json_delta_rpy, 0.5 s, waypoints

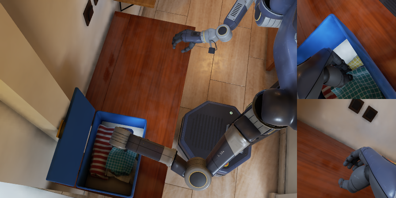R 396 -202 92, 41 15 -90, 91 -7 40, 35, tips 15 22 124, 21 71 125, 4 72 125, -13 72 122, -28 74 109. L 529 344 70, 2 42 -91, -7 91 42, 0, tips 15 -36 125, 21 -49 125, 4 -49 125, -13 -47 122, -27 -49 110. Base. Camera 401 558 1233, 7 -37 -93, -97 -23 2

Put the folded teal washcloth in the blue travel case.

{"right": {"thumb": {"thumb_x": 0.1, "thumb_y": -0.5, "thumb_z": -0.3}, "index": {"index_x": 0.0, "index_y": 0.1, "index_z": 0.0}, "middle": {"middle_x": 0.0, "middle_y": -0.2, "middle_z": -0.1}, "ring": {"ring_x": 0.0, "ring_y": 0.2, "ring_z": 0.0}, "little": {"little_x": 0.4, "little_y": 0.1, "little_z": 0.3}}, "left": {"position": {"x": 0.1, "y": -7.7, "z": -10.2}, "rotation": {"roll": 1.2, "pitch": 0.1, "yaw": 0.0}, "thumb": {"thumb_x": 4.3, "thumb_y": -34.9, "thumb_z": -15.8}, "index": {"index_x": -2.6, "index_y": 18.5, "index_z": -8.6}, "middle": {"middle_x": 0.4, "middle_y": 7.2, "middle_z": -4.2}, "ring": {"ring_x": 0.0, "ring_y": -0.3, "ring_z": 0.2}}, "base": {"forward": 0.0, "left": 0.1, "turn_left": 0.0}}
